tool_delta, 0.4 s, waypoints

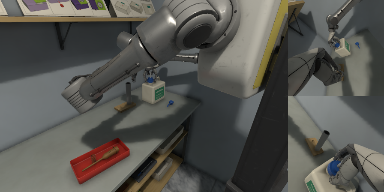R 52 432 1181, 1 100 1, -96 1 28, 53, tips 13 16 134, 26 86 136, 7 85 135, -11 43 71. L -58 296 868, -10 99 3, -26 0 -97, 8, tips 16 -33 134, 17 -66 136, 7 -47 75, -11 -45 66. Base. Camera 629, 0 44 90, 100 0 0

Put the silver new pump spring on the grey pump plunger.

R500501497498502482486t500510499i499492499m500493499r500500500 L499500500500500500492t502488497i502512497m500500499r500500499 B500500500
